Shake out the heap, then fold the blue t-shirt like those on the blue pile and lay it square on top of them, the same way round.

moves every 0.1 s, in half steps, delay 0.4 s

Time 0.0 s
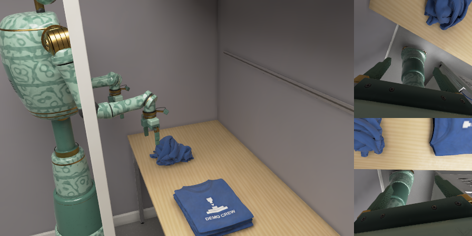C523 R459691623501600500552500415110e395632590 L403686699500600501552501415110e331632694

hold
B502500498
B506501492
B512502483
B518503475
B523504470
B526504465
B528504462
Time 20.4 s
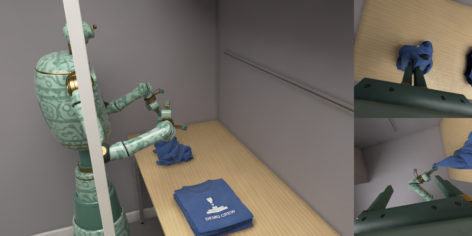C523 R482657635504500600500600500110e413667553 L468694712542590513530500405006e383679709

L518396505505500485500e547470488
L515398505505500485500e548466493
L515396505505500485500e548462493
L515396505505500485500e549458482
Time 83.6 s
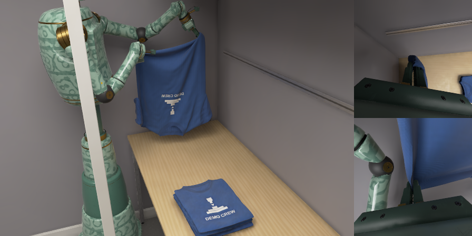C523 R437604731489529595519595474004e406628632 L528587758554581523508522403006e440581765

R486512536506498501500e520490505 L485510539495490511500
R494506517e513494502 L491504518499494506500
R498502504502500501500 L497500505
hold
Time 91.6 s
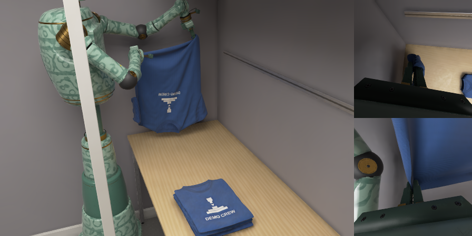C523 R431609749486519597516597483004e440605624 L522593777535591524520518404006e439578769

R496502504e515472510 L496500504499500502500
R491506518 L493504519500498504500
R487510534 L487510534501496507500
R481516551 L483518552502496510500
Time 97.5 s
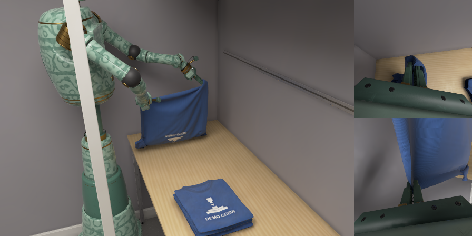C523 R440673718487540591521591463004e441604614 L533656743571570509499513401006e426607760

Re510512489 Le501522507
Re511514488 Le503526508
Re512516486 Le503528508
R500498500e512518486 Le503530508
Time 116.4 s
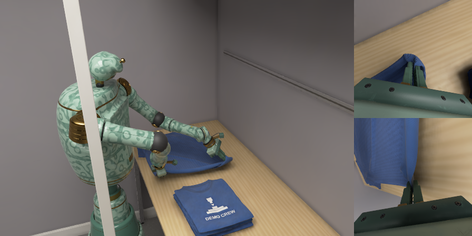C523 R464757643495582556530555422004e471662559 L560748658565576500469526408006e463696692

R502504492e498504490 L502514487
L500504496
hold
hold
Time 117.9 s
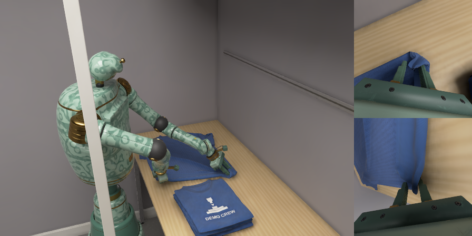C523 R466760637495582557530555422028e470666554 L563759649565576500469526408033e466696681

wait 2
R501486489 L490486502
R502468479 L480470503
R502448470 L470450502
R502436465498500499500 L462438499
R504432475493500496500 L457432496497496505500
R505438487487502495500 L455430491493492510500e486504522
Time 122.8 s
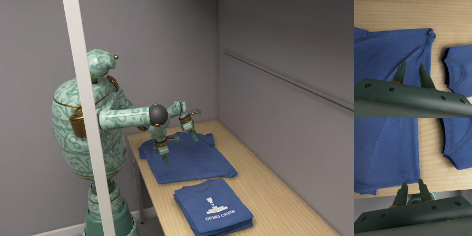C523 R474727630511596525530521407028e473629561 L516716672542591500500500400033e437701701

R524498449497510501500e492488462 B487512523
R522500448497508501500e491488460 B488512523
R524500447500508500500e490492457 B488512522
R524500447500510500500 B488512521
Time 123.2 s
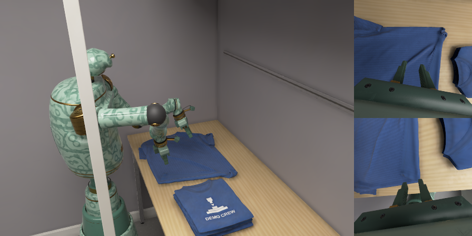C523 R474727630510596525530521407028e470628561 L508716685542591503507500400033e426701709

R524498449500510500500 B488512521
R523500451500508500500 B488511521
R521500455498508499500 B488511521
R521500455498508499500 B489511520
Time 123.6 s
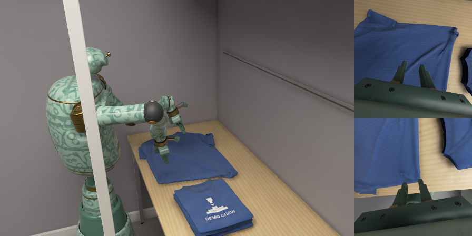C523 R474727630510596525530521407028e468626563 L498716698542591506513500401033e415701717

R520500456500508500500 B490510518
R519500458500508500500 B490509517
R518498460500506500500 B491509517
R516498463500506500500 B492508516
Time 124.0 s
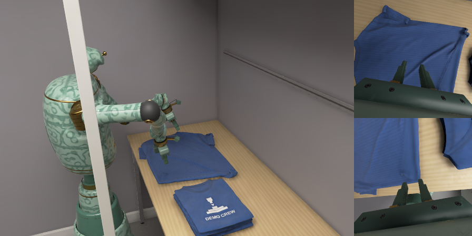C523 R473727631510596524530520407028e464626564 L488716710542591508519500402033e404701724

R516500468500506500500 B492508515
R515500470500506500500 B492507513
R512498472 B493506512
R511498474500504500500 B494506510
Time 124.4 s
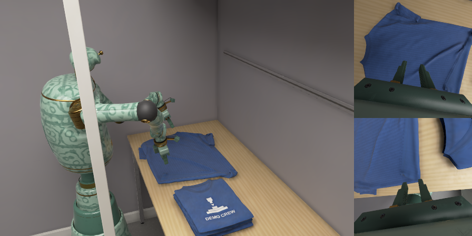C523 R474727631510596525530521407028e462625564 L480716719541591510524500403033e396701728

R511500479 B495505509
R508500484498502499500e496494494 B496504508
R505500487498502499500e498494499 B497503506
R503500490500502500500 B498502504
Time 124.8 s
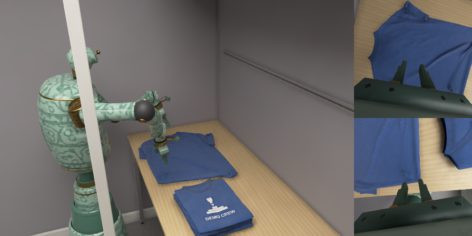C523 R473727631510596525530521407028e459625564 L474716725541591512528500404033e389701731

R502500492 B498502503
hold
hold
hold
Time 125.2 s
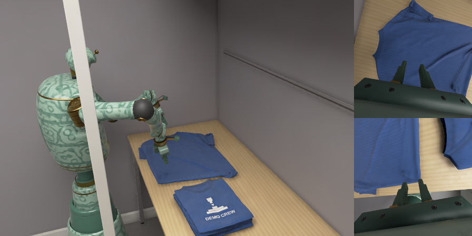C523 R473727631510596524530520407028e458625566 L470716728540591513530500404033e386701733

hold
R500496500 L500496500
R498486499e496502487 L498484499e500490491
R498470499e491498478 L498470499e498476481
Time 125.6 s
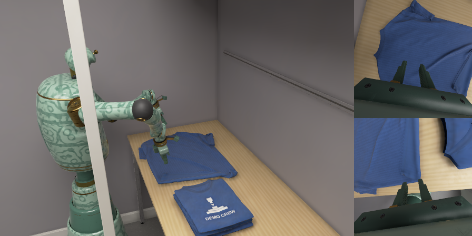C523 R473727631510596524530520407028e458625566 L470716729540591513530500405033e385701733

R497458501e489486478 L499456497e497464479
R497448501e489480478 L498448499e501460476
R499448502e489476481 L499450502e502460479
R500456500e491476487 L499456502e500460482
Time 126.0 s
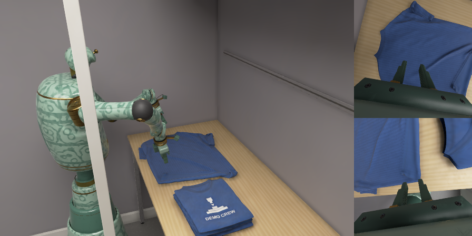C523 R473724631510596524531520407028e457624563 L470713729540591513530500405033e385699731

R500458500e492476489 L500458500e499460484
R500458500e492476489 L500458500e499460484
R500460500e493476492 L498460499e497460485
R497458501e493476492 L498458499e498460481
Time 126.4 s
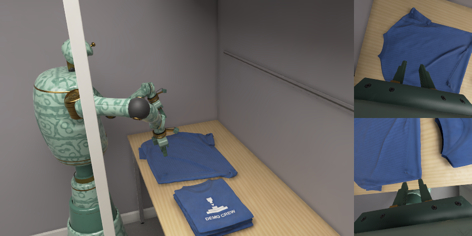C523 R473713631510596524531520407028e455619560 L470702729540591513530500405033e386690727

R498458499e492476489 L500456500e500460478
R498460499e492480489 L500458500e501460476
R500466500e491486491 L500466500e497462476
R499476502e493496492 L498478499e495470475
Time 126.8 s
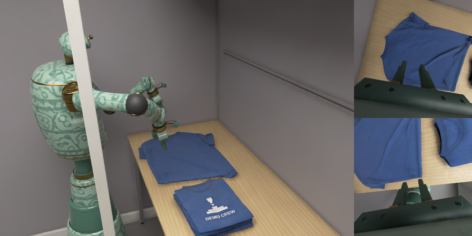C523 R473704631510596524530520407028e453614558 L470693729540591513530500405033e385681723

Re493508492 L498490499e497486474
Le500498482
hold
R500498500
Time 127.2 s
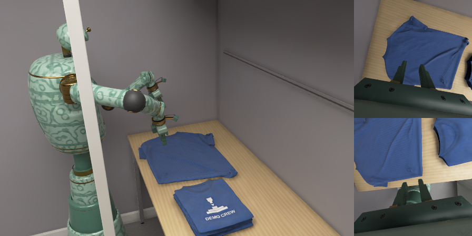C523 R473697631510596524531520407028e452611556 L470686729540591513530500405033e386674719

hold
hold
B504498500
L500498500 B510494500
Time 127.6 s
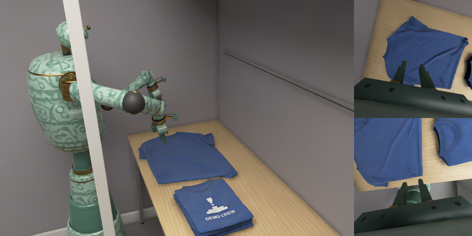C523 R473697631510596524530520407028e451612555 L470686729540591513530500405033e385673716

B515491500
B520488501
B523486501
B523486500
B522487500
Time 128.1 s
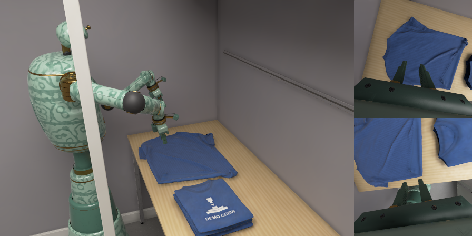C523 R476697631510596524530520407028e455612554 L472686728541590513530500405033e389673715

B519489500
B513492500
B507496500
hold
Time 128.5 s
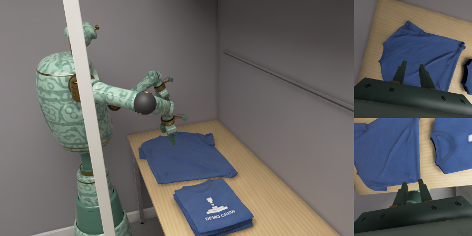C523 R486697628510596524531520407028e463612553 L482686726540591513530500405033e398673713

hold
hold
hold
R496502503498494499511 L492504498501506503507
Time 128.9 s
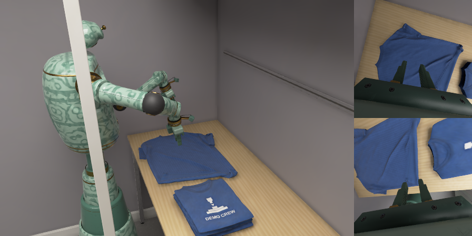C523 R493697627510596524531520407028e470612551 L489686724540591513530500405033e404673711

R492504507498486499500 L479508496503514504500
R485508512496476498500 L468512497504522506500
R481510515495470497500 L460516495503528508500
R481512515495468497500 L457518496504532509500
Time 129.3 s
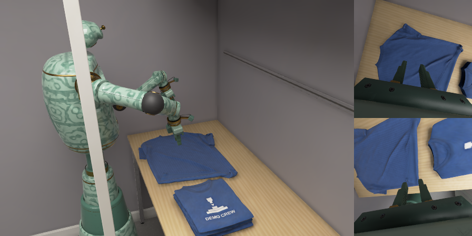C523 R493697627510596524531520407028e470612551 L489686724540591513530500404033e404673711

R483512516494468499500 L455518495504532509500
R483510516494468499500 L456518493504532509500
R483510516495468497500 L455518495504530509500
R481512515495468497500 L455518495504530509500
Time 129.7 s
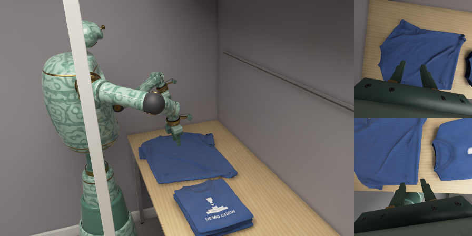C523 R489699630507597523548517414039e472613555 L482689723538592508512504401040e398676713

R481512515495468497500 L455518495504532511500
R483512516495468497500 L455518495504532511500
R483512516495468497500 L455518495504532509500
R481510515495466497500 L455518495504530509500
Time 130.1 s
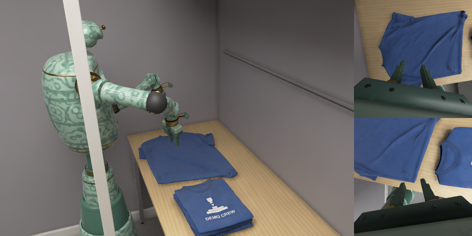C523 R486702633504598520568512427039e474615560 L472693722533594503488508401040e391679714

R481510515494468499500 L457518496504530509500
R483512516494468499500 L455518495504532509500
R483512516495468497500 L455518495504532509500
R483512516495468497500 L457518496504532511500e468500533
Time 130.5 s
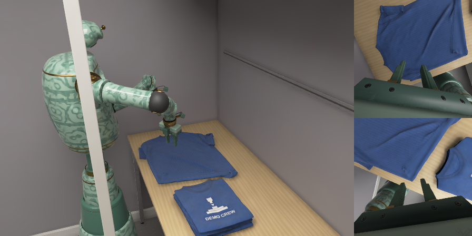C523 R483704636501599517582509443039e475616564 L464696721528596500468509406040e387680715

R483510516495468497500 L455520495504532511500e467494551
R484510514495468497500 L454518497504530509500e465490556
R484512514495468497500 L454518497504530509500e466486554
R483512516495468497500 L455518495504530511500e468482553
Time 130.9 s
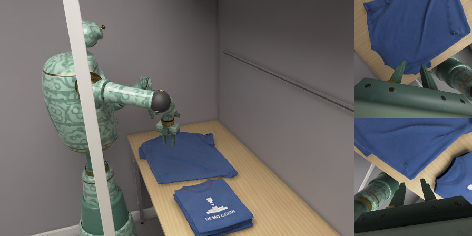C523 R478707640499599512594505467039e477618571 L453701720520598497443509418040e378681720

R484512514495468497500 L455518495502532510500e471482548
R484512514495468497500 L456518498503532508500e472486537
R483510516494468499500 L456518498504530509500e474486534
R483510516494468499500 L455516495504530509500e477482536
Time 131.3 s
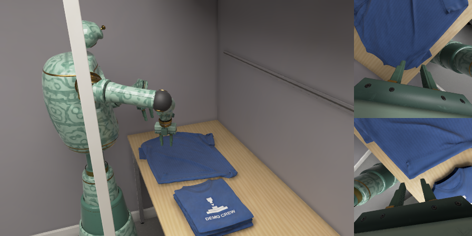C523 R475710643499600508599502490039e477620577 L444705719513599497426508434040e371679732

R484510514495468497500 L456516498504530509500
R487508512496474498500 L465514498503526508500
R491506509498482499500 L474510498502518505500
R496504504498492499500 L487504500501508503500
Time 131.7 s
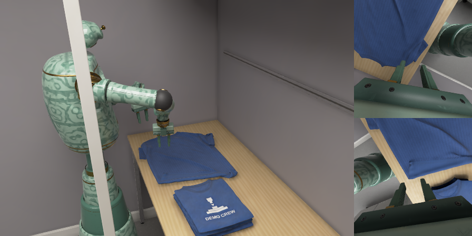C523 R472712647499600503599501514039e478621584 L435709719505600498412504453040e365675739

hold
R498500499500500500500 L498500499
hold
hold
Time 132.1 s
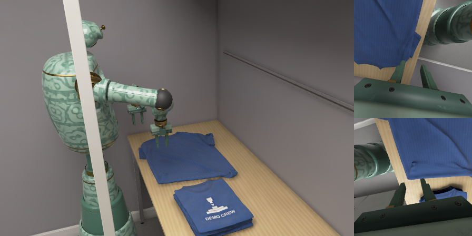C523 R469714649500600500595500531039e477623588 L428712718500600500405500468040e361674741

R500506500e500506500 L500506500e510490530
R500520500e501524498 L500520500e518482558
R500536500e501544494 L501536503e521488565
R500548500e501558494 L501548503e519498555
R500552500e500562496 L498552499e519508543
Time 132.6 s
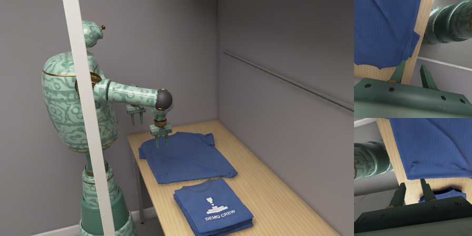C523 R469715649500600500595500531039e477623588 L428712718500600500405500468040e362673744

R500550500e502558496 L498550499e517514533
R498544499e502552496 L500544500e516520526
R498542499e503550495 L500542500499502502500e513522522
R500540500e504548497 L498540499e512522520
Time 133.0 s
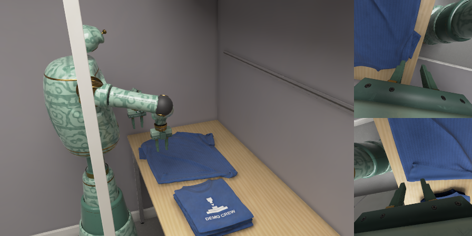C523 R469723649500600500595500531039e478634587 L428721718500600500405500468040e366673755

R500540500e504546497 L498538499500500500500e512522520
R500540500e504548497 L500540500e513522518
R500538500e504548496 L500540500e513522518
R500534500e504546496 L500534500e515520519
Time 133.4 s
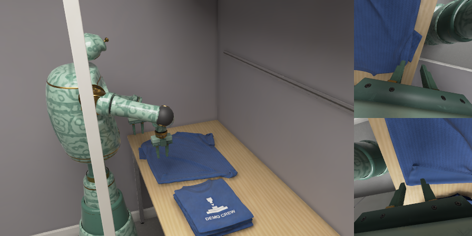C523 R469733649500600500595500531039e478646586 L428731718500600500405500469040e369678760

R498526499e507540495 L500524500e516516522
R498512499e504524496 L500512500e513502518
R500502500 Le508494511
hold
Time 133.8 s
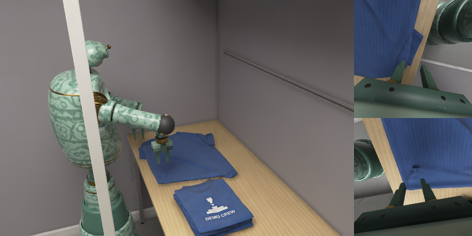C523 R469742649500600500595500531039e479656585 L428739718500600500405500469040e372682764

R497502501 L498502499
hold
hold
L498500499
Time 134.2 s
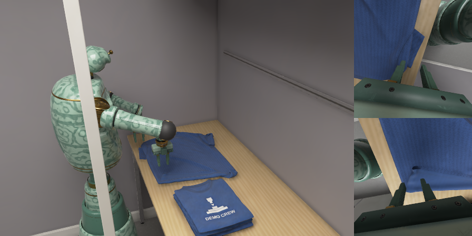C523 R469744649500600500595500531039e480658585 L428741718500600500405500469040e374683766

hold
Le496508496
Le487524487
Le479536476
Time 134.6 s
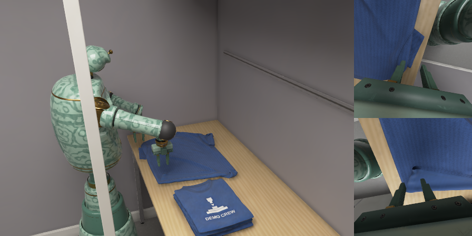C523 R469744649500600500595500531039e480659585 L428742718500600500405500469040e374683766

Le476540468
Le476540463
Le483530471
hold
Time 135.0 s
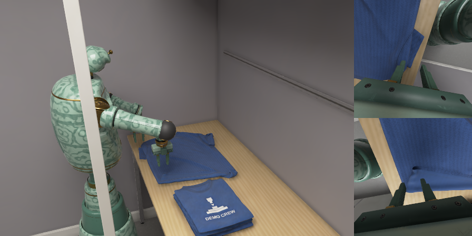C523 R469744649500600500595500531039e480659585 L428742718500600500405500469040e371687763

hold
hold
hold
R498500504 L498500504 B500498500
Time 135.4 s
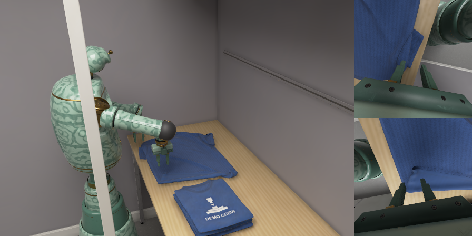C523 R469744649500600500595500531039e480659585 L427742718500600500405500469040e367693758

R496500507 L498500508 B500496500
R495498511 L495500513 B500493500
R494498517 L494498517 B500491501
R494500521 L492498521 B500489501
R492500525 L492500525 B500487500
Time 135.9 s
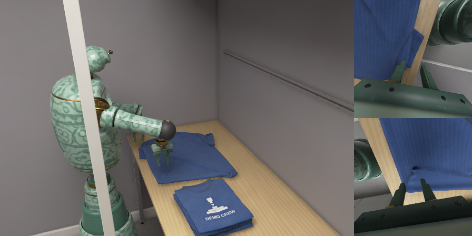C523 R469744649500600500595500531039e480659585 L428742718500600500405500469040e367693757

R490500524 L491500527 B500486500
R489500526 L491498527 B500485501
R491500527 L491500527 B500484501
R491498527 L491500527 B500485501
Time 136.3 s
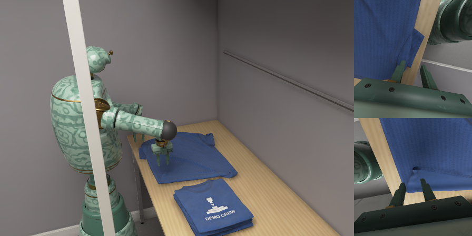C523 R469744649500600500595500531039e481659585 L427742719500600500405500469040e366690756

R489498526 L492500525 B500486500
R490500524 L492500525 B500487500
R492500521 L494500521 B500489501
R494498517 L494498517 B500491501
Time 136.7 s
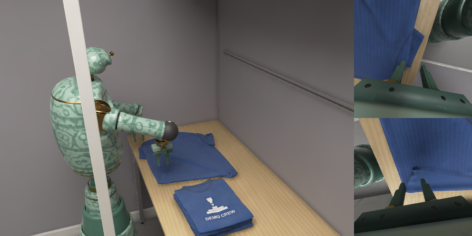C523 R469744649500600500595500532039e483660585 L428742718500600500405500469040e364686752

R495498513 L495498513 B500493500
R498500508 L496500507 B500495500
hold
hold
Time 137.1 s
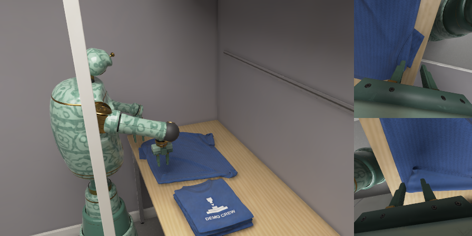C523 R469744649500600500595500532039e484661585 L427742718500600500405500468040e362683750

hold
R499506502500504500497 L499508497500502500491
R500514500500510500497 L498518495
R500524500500518500500 L500530491500504500500
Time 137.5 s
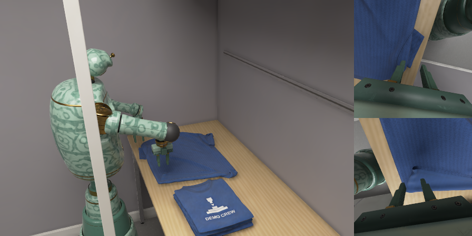C523 R469744649500600500595500532039e484661585 L428742718500600500405500468040e362683749

R501530503500522500500 L499538488500506500500
R502534505501522498500 L498542490500506500500
R500534504501522498500 L498542490500506500500
R501534503500524500500 L498542490501506498500
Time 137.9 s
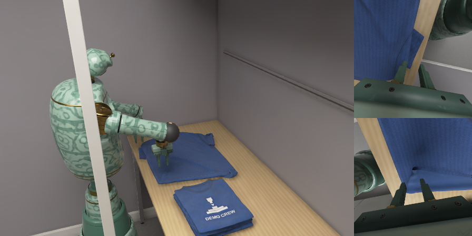C523 R469746649500600500596501527036e483663585 L427744718500600500405500469031e362685747

R501532503500524500500 L499540488499506497500
R499526502501518498500 L498532490
R499518502501512498500 L497524492500502500500
R500510500
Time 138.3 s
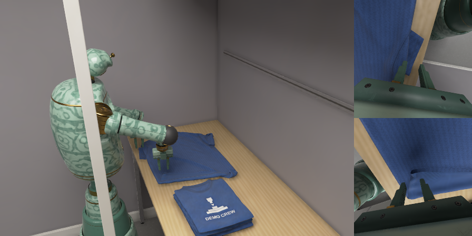C523 R469754650500600500599500510036e481668587 L427754715499600500403499474031e362689743

R500504500500502500500
L500500500
L500500500
hold
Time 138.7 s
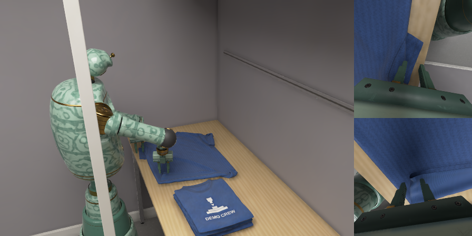C523 R469759651500600500600500498036e479671588 L427760714500600500403500477031e362692741

hold
R501500498 L500500496
R503504499 L499502493
R503508499502502501500 L498504490
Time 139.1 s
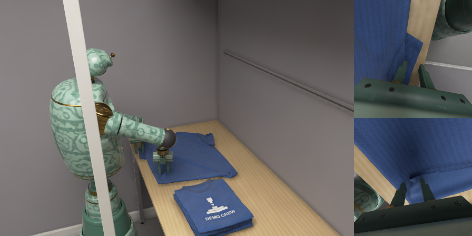C523 R469759651500600500600500498036e479671588 L427760714500600500403500477031e361692741

R502510501 L498508490
R500510500 L498512490
R498510499 L499514493
R498508499 L499512497
R500504500 L501508498
